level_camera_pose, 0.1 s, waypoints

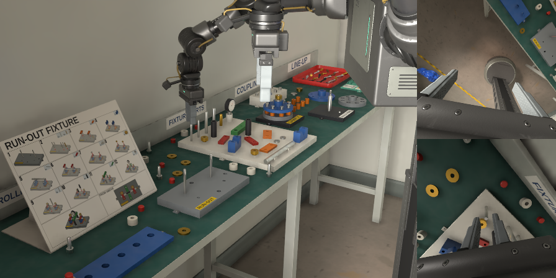R -63 699 1965, 0 100 0, -40 0 92, 24. L 111 339 1150, 0 100 0, 2 0 100, 110. Base. Camera 781, 0 37 93, 100 0 0
R484675741500600500460500592024 L528585538500600500502500600110 B500500500

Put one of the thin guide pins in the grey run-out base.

R484680741500600500461500592024 L527585538 B500500499
